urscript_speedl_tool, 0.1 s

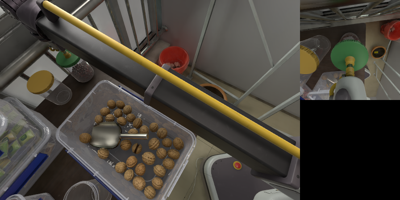R -349 398 363, 0 100 0, 48 0 88, 0. Camera 1279, -10 91 39, 99 10 0

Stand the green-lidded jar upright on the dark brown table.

speedl(in_tool([-0.004, 0.001, -0.031, 0.00, 0.00, 0.00]), a=5)
rq_move(0)
